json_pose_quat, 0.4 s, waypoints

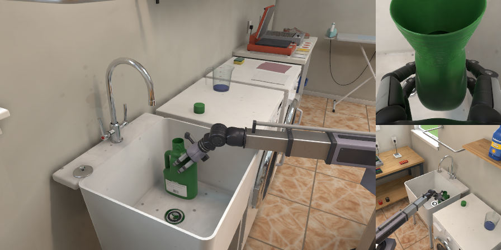R 806 -467 734, 46 -45 -76, -73 -68 -4, 71, tips 18 -38 146, 18 49 147, -18 53 146, -18 -43 147. Camera 1083 472 1462, -27 -83 -48, -95 30 1
{"arm": {"position": [0.806, -0.467, 0.734], "rotation": [0.121, 0.859, -0.379, 0.323], "gripper": 0.071, "thumb": [0.018, -0.038, 0.146], "index": [0.018, 0.049, 0.147], "middle": [-0.018, 0.053, 0.146], "ring": [-0.018, -0.043, 0.147]}}

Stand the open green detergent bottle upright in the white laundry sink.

{"arm": {"position": [0.805, -0.466, 0.728], "rotation": [0.116, 0.856, -0.381, 0.329], "gripper": 0.056, "thumb": [0.018, -0.006, 0.137], "index": [0.019, -0.004, 0.131], "middle": [-0.017, -0.002, 0.131], "ring": [-0.017, 0.009, 0.129]}}
